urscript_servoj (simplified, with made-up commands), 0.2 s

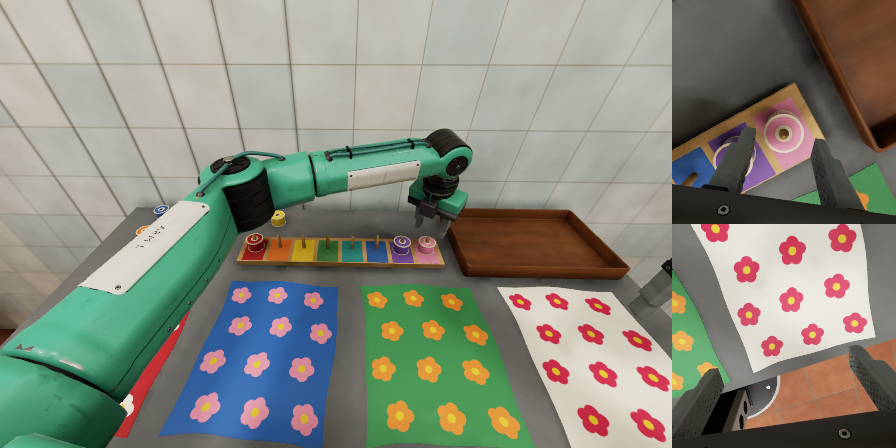R joints 139 76 -121 123 -72 98 -135, 426 -390 211, 0 0 -100, 0 -100 0, 110. L joints 90 1 -87 66 81 -84 36, 689 -104 93, 18 -8 -98, -49 -87 -1, 49. Torso joints 524. Base. Head 11 39. Camera 139 15 525, 76 16 -63, 20 -98 0
right: servoj([2.4268, 1.3284, -2.1125, 2.1489, -1.2534, 1.7142, -2.3519])
right: rq_move(0)
left: servoj([1.5689, 0.0259, -1.5220, 1.1508, 1.4220, -1.4589, 0.6201])
left: rq_move(142)
set_torso([0.524])
set_base([0.000, 0.000, 0.0000])
set_head([0.2001, 0.6823])

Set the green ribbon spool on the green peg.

right: servoj([2.4268, 1.3271, -2.1123, 2.1496, -1.2528, 1.7141, -2.3504])
left: servoj([1.5713, 0.0645, -1.5175, 1.1905, 1.4181, -1.4669, 0.6377])
left: rq_move(102)
set_base([0.000, 0.000, -0.0001])
